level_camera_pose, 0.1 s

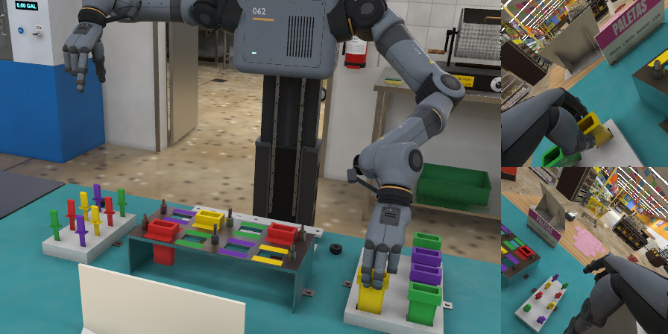R -369 252 1202, 0 100 0, -25 0 -97, 71, tips 17 -13 122, 29 105 124, 6 44 75, -13 40 67. L 252 519 836, 1 100 0, 32 0 95, 27, tips 16 -25 124, 26 -69 125, 6 -69 125, -13 -40 61. Base. Camera 622, 1 35 94, 100 -4 0
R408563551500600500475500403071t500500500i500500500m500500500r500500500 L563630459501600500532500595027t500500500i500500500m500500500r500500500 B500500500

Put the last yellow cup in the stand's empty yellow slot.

L563622459501600500532500595012t501484496i499507499m500508498r500500498
